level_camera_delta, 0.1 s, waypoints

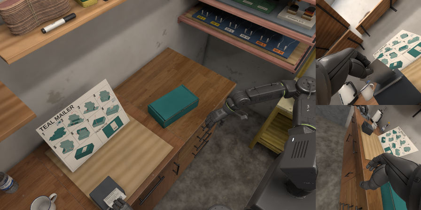R 300 1002 634, 0 100 -4, -97 -1 -25, 42, tips 13 12 105, 17 66 106, 3 66 105, -11 67 102, -23 69 92. L -157 1016 268, -63 53 57, 39 85 -36, 0, tips 13 -35 103, 18 -44 105, 4 -44 105, -10 -39 101, -23 -41 91. Base. Camera 2082, 1 79 61, 100 -1 0

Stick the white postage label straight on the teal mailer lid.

R500499497500500500499t500500500m500499500r500500500l500499500 L500500497t502490496i499506497m500503499r500500500l500500500 B515479500
